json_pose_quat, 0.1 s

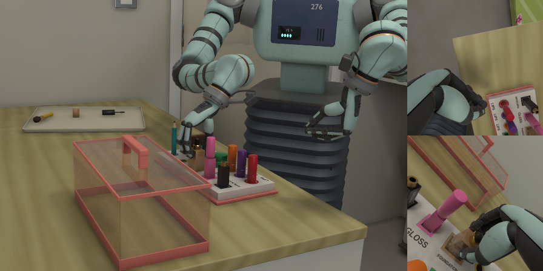R 580 -136 864, 1 0 -100, 75 -66 1, 22, tips 12 20 105, 20 54 106, 5 55 106. L 621 116 957, -10 -88 -47, -4 -47 88, 0, tips 10 -34 103, 18 -38 104, 3 -42 105. Base. Camera 1553 234 1195, -91 -33 -27, -35 94 4
{"right": {"position": [0.580, -0.136, 0.864], "rotation": [0.003, 0.911, 0.413, 0.006], "gripper": 0.022, "thumb": [0.012, 0.020, 0.105], "index": [0.020, 0.054, 0.106], "middle": [0.005, 0.055, 0.106]}, "left": {"position": [0.621, 0.116, 0.957], "rotation": [0.514, 0.856, -0.043, -0.030], "gripper": 0.000, "thumb": [0.010, -0.034, 0.103], "index": [0.018, -0.038, 0.104], "middle": [0.003, -0.042, 0.105]}, "base": [0.000, 0.000, 0.000]}

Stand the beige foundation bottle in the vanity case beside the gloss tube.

{"right": {"position": [0.580, -0.135, 0.866], "gripper": 0.026, "thumb": [0.012, 0.018, 0.105], "index": [0.020, 0.057, 0.106], "middle": [0.005, 0.058, 0.106]}, "left": {"thumb": [0.011, -0.036, 0.103], "index": [0.019, -0.041, 0.104], "middle": [0.003, -0.041, 0.104]}}
